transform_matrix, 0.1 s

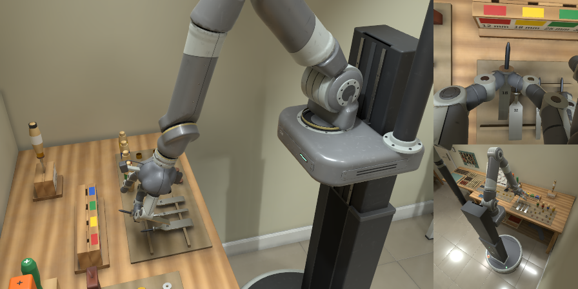R 569 -37 975, 42 -7 -90, -6 -100 5, 2, tips 0 -13 174, 30 95 176, 0 12 178, -30 96 176. Base. Camera 631 819 1721, -26 -80 -54, -95 31 1
matrix: 0.904 -0.056 0.424 0.569 -0.031 -0.997 -0.066 -0.037 0.427 0.047 -0.903 0.975; gripper: 0.002; thumb: 0.000 -0.013 0.174; index: 0.030 0.095 0.176; middle: 0.000 0.012 0.178; ring: -0.030 0.096 0.176
base: 0.000 0.000 0.000

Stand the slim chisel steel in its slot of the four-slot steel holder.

matrix: 0.825 -0.062 0.561 0.584 -0.026 -0.997 -0.073 -0.043 0.564 0.046 -0.825 0.991; gripper: 0.000; thumb: 0.000 0.020 0.154; middle: 0.000 -0.040 0.139
